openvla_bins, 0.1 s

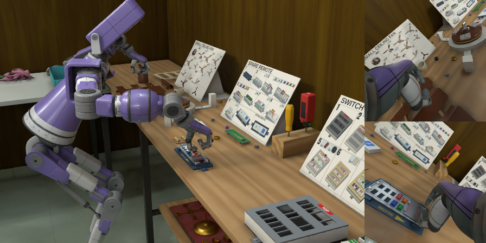R 65 109 1598, 3 94 34, 94 -14 32, 7, tips 18 31 106, 18 63 108, 7 44 74, -10 40 66. L -231 -260 2444, 3 94 33, -100 3 2, 7, tips 17 -31 106, 18 -63 108, 6 -43 74, -10 -41 66. Base. Camera 696, -3 -94 -34

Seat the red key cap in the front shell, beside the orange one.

129 131 132 128 129 129 6 128 130 128 128 126 128 128 128 128 128 128 128 128 128 128 128 128 128 19 128 128 128 128 128 128 128 128 128 128 128 128 128 128 128
